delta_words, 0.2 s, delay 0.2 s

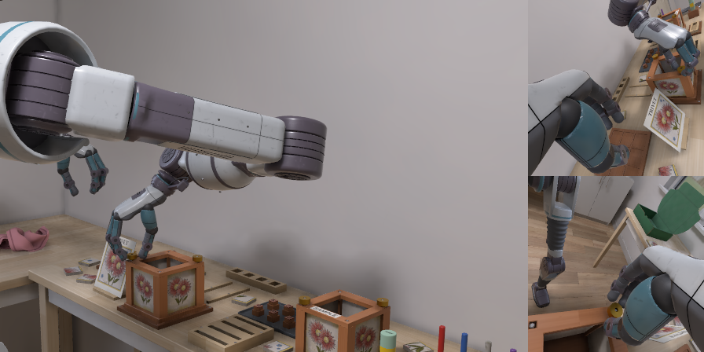R -316 498 1630, -2 100 0, -98 -2 -18, 26, tips 21 35 153, 34 81 154, 9 82 155. L -492 386 1856, 17 99 -1, -98 17 8, 36, tips 22 -30 153, 34 -87 155, 9 -86 154. Base. Camera 652, 0 18 98, 100 -2 0

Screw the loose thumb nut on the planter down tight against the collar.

R left 2 away 1 ccw 51t500501500i500500500m500500500 L right 0 tipaway 0 open 1t500500500i500501500m500500500 B500500500
